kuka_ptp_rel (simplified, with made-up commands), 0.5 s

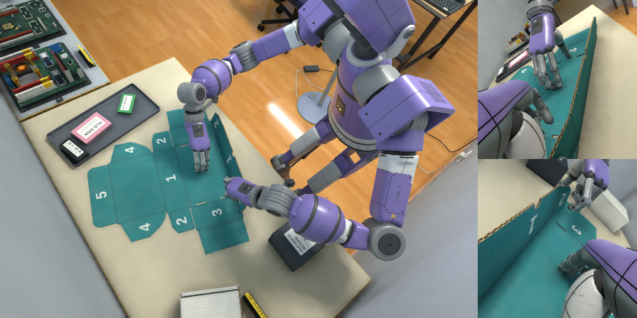R joints 63 27 -42 87 72 -75 -55, 510 -55 14, 10 2 -99, 3 100 3, 96, tips 15 -13 122, 21 106 124, 4 107 125, -13 107 122. L joints 48 51 -35 115 69 -61 -18, 447 144 43, 4 -7 -100, -54 84 -8, 29, tips 17 -16 107, 16 -77 107, 6 -44 74, -10 -40 66. Torso joints 454. Base. Camera 667 467 960, -26 -42 -87, -93 35 10

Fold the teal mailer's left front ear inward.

R: GRIP(89.2)
L: PTP_REL {A1 10.15, A2 -9.48, A3 -3.39, A4 -12.96, A5 14.69, A6 -7.36, A7 -23.41}
L: GRIP(29.7)
